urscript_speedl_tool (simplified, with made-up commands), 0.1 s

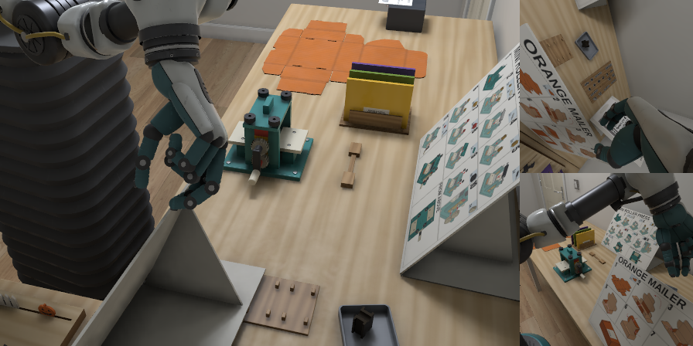R -115 395 487, -51 72 -47, 86 42 -28, 31, tips 15 24 124, 23 69 125, 6 70 125, -10 41 66, -21 39 59. Base. Camera 720, -1 61 79, 100 1 0

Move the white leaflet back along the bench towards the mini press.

speedl(in_tool([0.004, 0.001, -0.007, 0.00, 0.00, 0.00]), a=5)
rq_move(173)
set_thumb([0.000, 0.000, 0.000])
set_index([0.000, 0.000, 0.000])
set_middle([0.000, 0.000, 0.000])
set_ring([0.000, 0.000, 0.000])
set_little([0.000, 0.000, 0.000])
set_base([0.003, -0.022, -0.04])
